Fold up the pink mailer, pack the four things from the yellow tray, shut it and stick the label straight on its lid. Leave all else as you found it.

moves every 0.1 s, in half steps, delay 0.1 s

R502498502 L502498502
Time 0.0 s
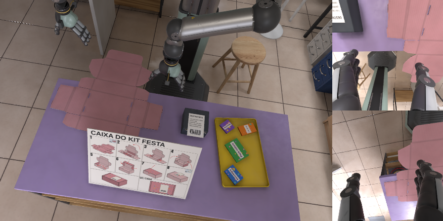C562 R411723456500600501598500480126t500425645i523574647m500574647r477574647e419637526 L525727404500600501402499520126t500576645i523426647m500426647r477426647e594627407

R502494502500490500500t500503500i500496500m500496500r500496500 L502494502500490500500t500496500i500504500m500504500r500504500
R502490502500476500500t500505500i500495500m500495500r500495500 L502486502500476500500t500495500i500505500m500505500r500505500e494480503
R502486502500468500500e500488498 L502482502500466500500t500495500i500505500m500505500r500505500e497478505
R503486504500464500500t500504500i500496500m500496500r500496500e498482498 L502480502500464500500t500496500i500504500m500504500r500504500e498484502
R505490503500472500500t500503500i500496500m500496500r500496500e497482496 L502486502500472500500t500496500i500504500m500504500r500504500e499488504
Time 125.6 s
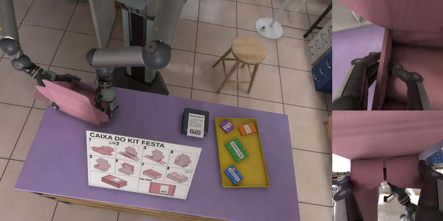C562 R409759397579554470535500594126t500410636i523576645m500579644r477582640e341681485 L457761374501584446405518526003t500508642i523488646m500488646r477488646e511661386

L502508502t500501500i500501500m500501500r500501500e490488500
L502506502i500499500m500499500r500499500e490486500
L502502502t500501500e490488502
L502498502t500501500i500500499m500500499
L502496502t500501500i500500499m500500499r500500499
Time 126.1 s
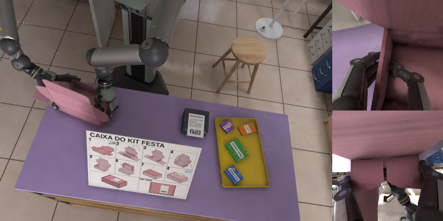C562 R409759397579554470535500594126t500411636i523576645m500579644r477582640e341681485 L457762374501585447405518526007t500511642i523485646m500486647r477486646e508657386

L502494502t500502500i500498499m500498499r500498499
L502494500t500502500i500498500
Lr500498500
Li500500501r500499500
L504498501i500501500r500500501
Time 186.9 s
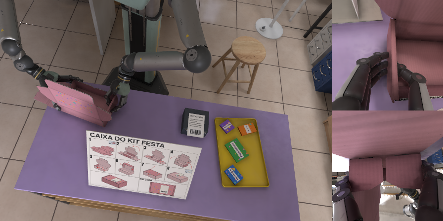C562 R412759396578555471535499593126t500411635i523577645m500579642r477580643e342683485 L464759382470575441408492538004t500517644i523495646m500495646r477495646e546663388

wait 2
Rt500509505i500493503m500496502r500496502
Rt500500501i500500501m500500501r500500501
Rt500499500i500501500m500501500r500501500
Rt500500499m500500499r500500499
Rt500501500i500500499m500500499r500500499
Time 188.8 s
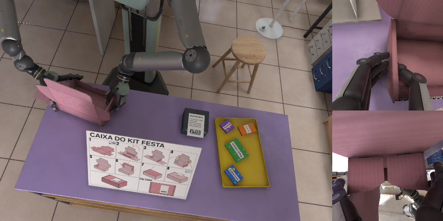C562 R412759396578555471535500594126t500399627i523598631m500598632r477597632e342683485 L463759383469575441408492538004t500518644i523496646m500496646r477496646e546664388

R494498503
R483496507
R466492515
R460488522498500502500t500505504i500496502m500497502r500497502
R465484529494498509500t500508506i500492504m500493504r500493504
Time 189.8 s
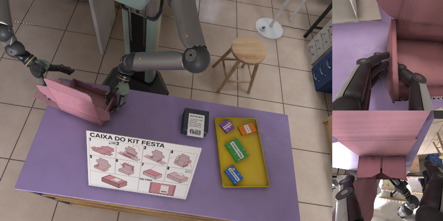C562 R400753406572562468535508593126t500415639i523583641m500584640r477584641e335675497 L463759383469575441408492538004t500518644i523496646m500496646r477496646e546664388

R512458518512522508500t500511505i500489505m500488505r500488505
R515458515514524508500t500511503i500489503m500488503r500488503
R517456515514524508500t500509501i500489501m500489501r500489501
R520460508516526507500t500504500i500490500m500490500r500490500e495478497
R528470499517526505500i500490500m500491500r500490500
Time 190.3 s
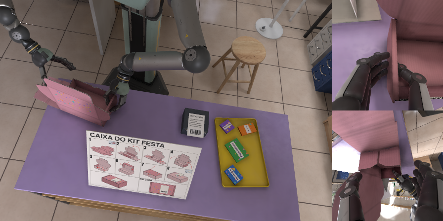C562 R402742410559571462554501584119t500430645i523566647m500566647r477565647e332670505 L463759383469575441408492538004t500518644i523496646m500496646r477496646e546664388

R535476489517526505500t500503500i500490500m500490500r500490500
R538480484517524503500t500507500i500489500m500490500r500489500
R537482483517524503500t500510500i500489500m500489500r500489500
R537480483517526503500t500511500i500489500m500489500r500489500
R539482482516526501500t500511500i500489500m500489500r500489500
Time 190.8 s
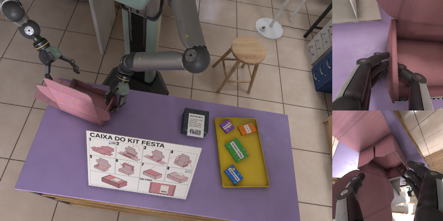C562 R412736406546580461574490566092t500439646i523548647m500549647r477548647e334668493 L463759383469575441408492538004t500518644i523496646m500496646r477496646e546664388

R537486483518526500500t500510500i500489500m500488500r500489500
R535492481518526499500t500510500i500489500m500488500r500489500
R531498480518526497500t500511500i500488500m500488500r500489500
R531504480517526495500t500511500i500488500m500488500r500488500
R528504478515524495500t500511500i500488500m500488500r500488500 Lt500485494i500507497
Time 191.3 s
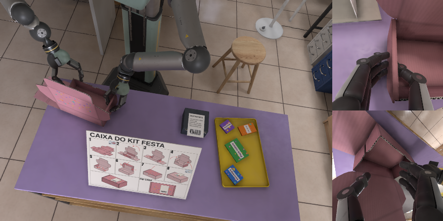C562 R420735401539585464586480546064t500452646i523533647m500533647r477533647e339668480 L463759383469575441408492538004t500518644i523496646m500496646r477496646e546664388

R528504478515524495500t500510500i500488500m500488500r500488500
R529504480517526493500t500510500i500494500m500495500r500494500
R527504481517526493500t500511499i500495499m500495500r500495499
R527504481515526495500t500512499m500497500
R528504478515526495500t500512500i500498500
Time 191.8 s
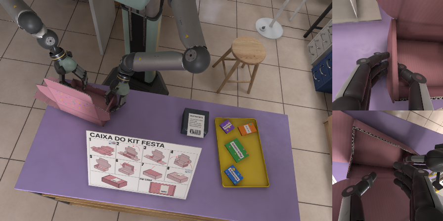C562 R427737394536588469593469521037t500466645i523521647m500521647r477520647e346670468 L463759383469575441408492538004t500518644i523496646m500496646r477496646e546664388

R529504480515526495500t500506500m500499500
R528504478515524495500t500505498i500496499m500496499r500496499
R530508478513522493500t500502500i500499500m500499500r500499500e534500465
R532510475511520492500t500504500
R532512475509518492500t500505499i500498500m500498500r500499500
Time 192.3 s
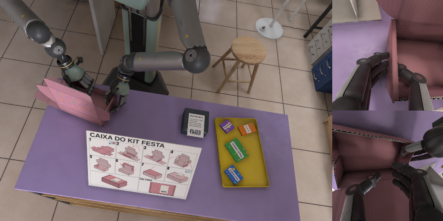C562 R436739387535590473592462493025t500476645i523518646m500518646r477518646e357671456 L463759382469575441408492538004t500518644i523496646m500496646r477496646e546663388

R534512475509518492500t500511496i500495498m500495498r500495498
R532510475507516493500t500501500i500501500m500501500r500501500
R534512477507514493500t500499502
R535514481505510495500t500497502
R535514483502506498500r500502501
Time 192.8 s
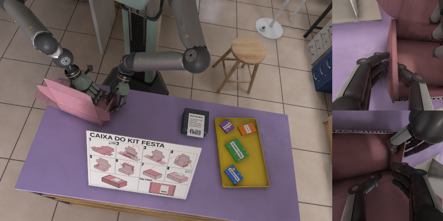C562 R445743380537589475588457477021t500480645i523518646m500518646r477518646e367674450 L463759382469575441408492538004t500518644i523496646m500496646r477496646e546663388

R536514485
R528510488
R513504495
hold
hold
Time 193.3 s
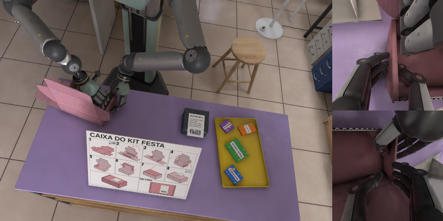C562 R451746377537589474587457476021t500479645i523519646m500518646r477519647e372676447 L463759382469575441408492538004t500518644i523496646m500496646r477496646e546663388

hold
R504500501506502499500
R508504500512506498500
R508506500
R504508501
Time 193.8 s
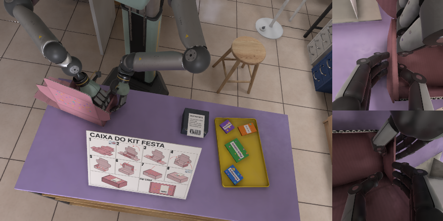C562 R452746377537590478586458472021t500479645i523519646m500518646r477519647e374676446 L463759382469575441408492538004t500518644i523496646m500496646r477496646e546663388

R498508502
R497510505 L498500502
R497510505 L498502502
R498510502
R498516502 L500504502
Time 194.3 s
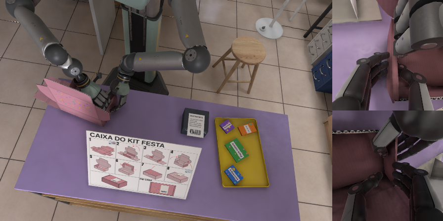C562 R452748377537590478586457472021t500479645i523520646m500518646r477519647e374677446 L463759382469575441408492538004t500518644i523496646m500496646r477496646e546663388

R496518503500500502500 L500506502
R497520505
R497522505i500498502 L498506502
hold
R498522502i500497502
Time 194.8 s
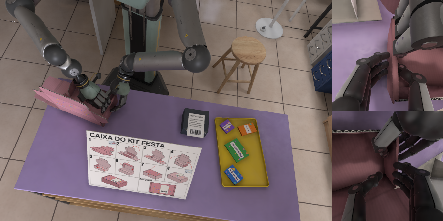C562 R452749377539590478585456472022t500479645i523522646m500518646r477519647e374677446 L463759382469575441408492538004t500518644i523496646m500496646r477496646e546663388

Ri500496502 L498506502
Ri500495502
hold
Ri500494502 L498506502
hold
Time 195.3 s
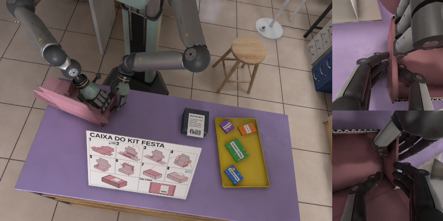C562 R452749377539589478585456472022t500479645i523521646m500518646r477519647e374678446 L463760382469575441408492538004t500518644i523496646m500496645r477496645e546663388

Ri500494502
R499522504i500494502 Lt500487495i500506498m500511494
Ri500494502 L498504502t500490496i500504499m500510495r500504498
Ri500493501 L498502502t500493497i500503499m500508496r500503498
Ri500493501 Lt500497499i500502500m500503499r500501500
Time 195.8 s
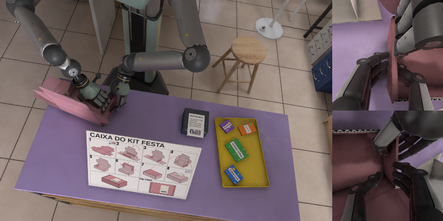C562 R452749377539589478585456472022t500479645i523521647m500518646r477519647e374678446 L463759382469575441408492538005t500518644i523496646m500496645r477496645e546663388

L496500503t500501500i500500499m500499500r500500501
Lr500499500
Ri500493500 L496500503t500499500m500501500r500501500
L494500503t500499500i500501500m500501500r500500499
Lt500502500i500499500m500499500r500499500
